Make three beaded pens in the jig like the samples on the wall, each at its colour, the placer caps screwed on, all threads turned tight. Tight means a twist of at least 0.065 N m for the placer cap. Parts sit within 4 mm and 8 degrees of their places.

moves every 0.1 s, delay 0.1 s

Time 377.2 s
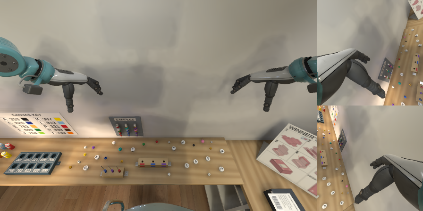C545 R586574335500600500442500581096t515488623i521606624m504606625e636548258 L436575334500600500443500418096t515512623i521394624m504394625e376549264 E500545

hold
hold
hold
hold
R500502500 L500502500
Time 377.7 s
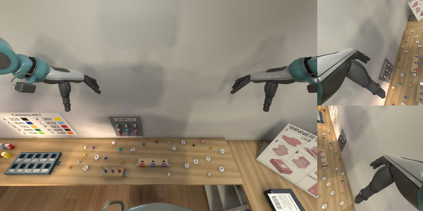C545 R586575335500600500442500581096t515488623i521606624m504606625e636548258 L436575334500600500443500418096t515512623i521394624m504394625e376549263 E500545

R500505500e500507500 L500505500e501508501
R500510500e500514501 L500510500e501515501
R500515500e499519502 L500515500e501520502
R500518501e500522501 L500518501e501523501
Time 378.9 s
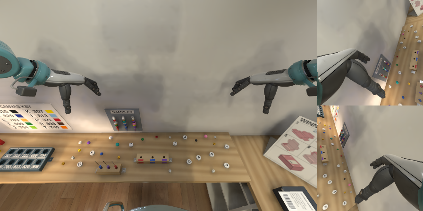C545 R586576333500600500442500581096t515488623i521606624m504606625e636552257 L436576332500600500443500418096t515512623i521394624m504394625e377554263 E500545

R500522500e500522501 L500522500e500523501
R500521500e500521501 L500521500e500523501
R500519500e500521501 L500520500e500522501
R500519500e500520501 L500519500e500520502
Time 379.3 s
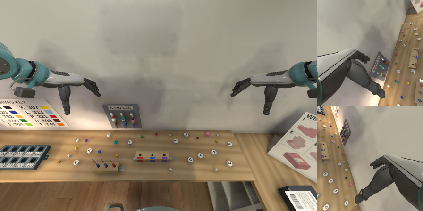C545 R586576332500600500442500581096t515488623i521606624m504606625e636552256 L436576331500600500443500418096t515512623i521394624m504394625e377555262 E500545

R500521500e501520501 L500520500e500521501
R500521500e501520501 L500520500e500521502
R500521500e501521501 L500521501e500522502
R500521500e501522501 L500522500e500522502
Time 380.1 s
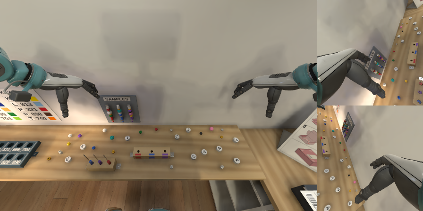C545 R586576329500600500442500581096t515488623i521606624m504606625e637550252 L436576328500600500443500418096t515512623i521394624m504394625e376554259 E500545

R500522500e501522501 L500522500e499524502
R500523500e501522501 L500522500e499524501
R500521500e501520500 L500521500e499522501
R501517500e501518501 L500517500e499520502
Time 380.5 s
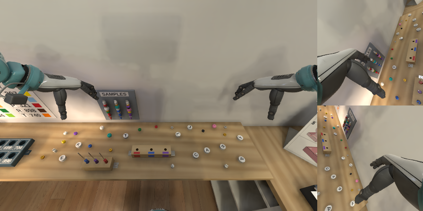C545 R586576327500600500442500581096t515488623i521606624m504606625e638551250 L436576325500600500443500418096t515512623i521394624m504394625e376556258 E500545

R500513500e501518502 L500513499e499519504
R500509500e501513502 L500509499e500514503
Re500506501 Le500507501
R500500499
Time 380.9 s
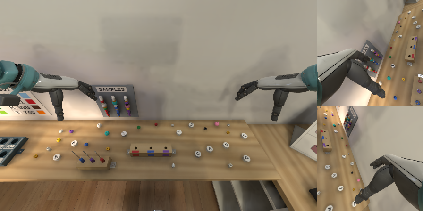C545 R586574324500600500442500581096t515488623i521606624m504606625e638549249 L436574323500600500443500418096t515512623i521394624m504394625e376555257 E500545

hold
hold
L500501501
hold
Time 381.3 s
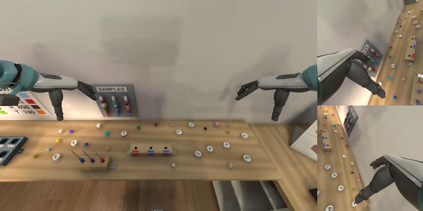C545 R586574324500600500442500581096t515488623i521606624m504606625e638549249 L436574323500600500443500418096t515512623i521394624m504394625e376555257 E500545

B493503500
B480509501
B468515501
B462517502
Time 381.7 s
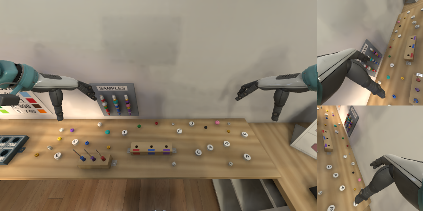C545 R586574324500600499442500581096t515488623i521606624m504606625e636549246 L436574323500600499443499418096t515512623i521394624m504394625e374555254 E500545

B466515502
B478510501
hold
hold
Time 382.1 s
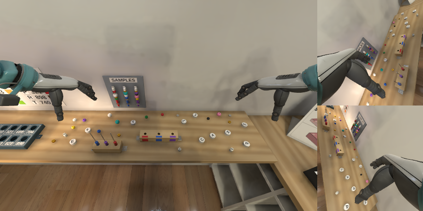C545 R586574325500600500442500581096t515488623i521606624m504606625e638549250 L436574323500600500443500418096t515512623i521394624m504394625e376555258 E500545

hold
hold
hold
hold
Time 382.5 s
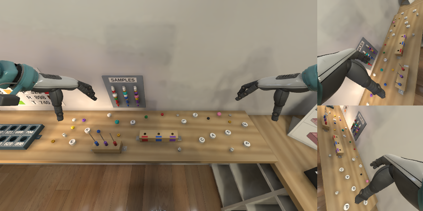C545 R586574324500600500442500581096t515488623i521606624m504606625e638549249 L436574323500600500443500418096t515512623i521394624m504394625e376555257 E500545

hold
hold
hold
hold
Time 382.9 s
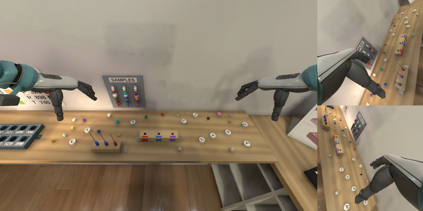C545 R586574324500600500442500581096t515488623i521606624m504606625e638549249 L436574323500600500443500418096t515512623i521394624m504394625e376555257 E500545

Ri498500500m500487500
Ri496500500m500461491
Ri495500500m501444468
Rm502456454
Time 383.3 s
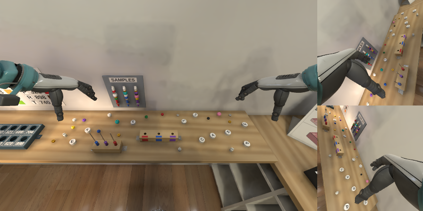C545 R586574324500600500442500581088t515488623i518605624m504576620e638549249 L436574323500600500443500418096t515512623i521394624m504394625e376555257 E500545

Ri498500500m502479461
hold
hold
hold
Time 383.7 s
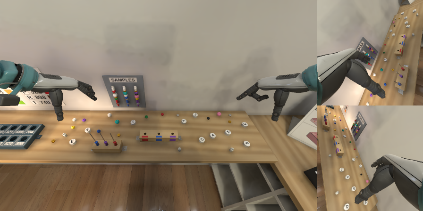C545 R586574324500600500442500581072t515488623i516605624m506544575e638549249 L436574323500600500443500418096t515512623i521394624m504394625e376555257 E500545

hold
Li499500500m500513500
Li497500500m500539491
Li495500500m501556468
Li495500500m502544454
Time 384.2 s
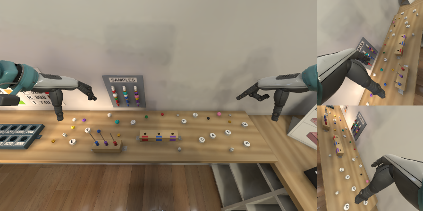C545 R586574324500600500442500581072t515488623i515606624m506543574e638549249 L436574323500600500443500418082t515512623i518395624m504436613e376555257 E500545

Lm502521461
hold
hold
hold
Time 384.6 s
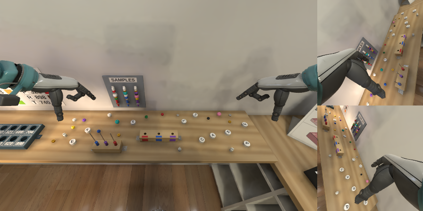C545 R586574324500600500442500581072t515488623i515606624m506543574e638549249 L436574323500600500443500418072t515512623i515395624m506456575e376555257 E500545

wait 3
R499501500t500502501i500498501 L500502499t500498501i500508502
R497503500t500507501i500493501 L500505497t500493502i500513502
R495504500t500512501i500488501 L499508496499499499500t500488501i500516501
R494505500t500513501i500489500 L499511496t500488501i500512500
